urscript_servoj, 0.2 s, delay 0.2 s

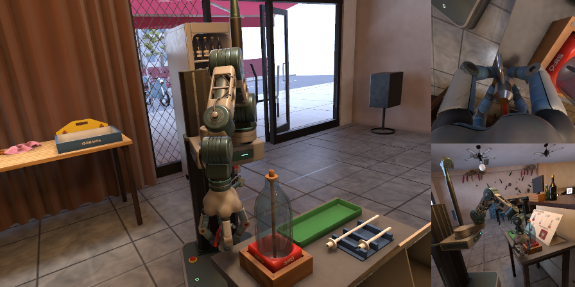R joints -29 55 44 98 0 38 -21, 573 -101 58, -1 0 -100, 100 -9 -1, 34, tips 0 -27 156, 27 0 158, 0 26 158, -27 0 158. Torso joints 588. Camera 1227 -228 523, -95 18 -27, 21 97 -9
servoj([-0.5117, 0.9678, 0.7658, 1.7126, 0.0053, 0.6698, -0.3735])
rq_move(200)
set_thumb([0.000, -0.027, 0.156])
set_index([0.027, 0.000, 0.158])
set_middle([0.000, 0.026, 0.158])
set_ring([-0.027, 0.000, 0.158])
set_torso([0.588])

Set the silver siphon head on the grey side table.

servoj([-0.5038, 0.9519, 0.8449, 1.6997, 0.0037, 0.5979, -0.3695])
rq_move(224)
set_thumb([0.000, -0.010, 0.148])
set_index([-0.009, 0.004, 0.138])
set_middle([0.000, -0.009, 0.137])
set_ring([0.008, 0.004, 0.138])
